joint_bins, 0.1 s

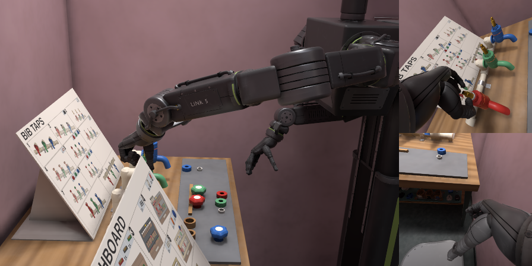R joints -54 3 10 136 24 -55 31, 207 -197 -25, -3 54 -84, 84 -44 -31, 81, tips 13 -10 103, 18 89 104, 3 90 105, -11 90 102, -24 88 86. L joints 94 42 -113 82 104 -33 -12, 612 169 153, 0 -1 -100, -71 71 0, 15, tips 14 -20 90, 14 -59 92, 5 -37 64, -8 -34 52, -18 -33 47. Torso joints 759. Camera 573 1100 570, -11 -94 -33, -99 10 3

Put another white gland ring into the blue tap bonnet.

128 128 128 128 128 128 128 255 128 128 128 128 128 128 128 128 128 128 128 128 128 128 128 132 128 126 129 131 127 128 48 128 128 128 128 128 128 128 128 127 128 128 128 128 128 128 128
